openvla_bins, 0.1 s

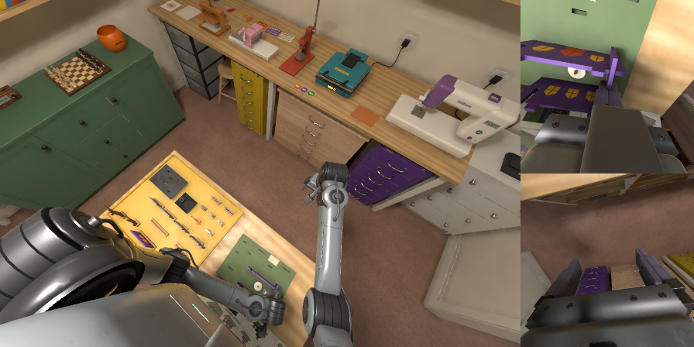R 223 87 775, 0 41 91, -78 -57 26, 94. L 44 531 818, 0 41 91, 82 52 -23, 5. Base. Head 39 66. Camera 1054, 0 -41 -91

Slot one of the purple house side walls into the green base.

128 128 128 128 128 128 255 128 128 128 128 128 128 41 128 128 128 128 128
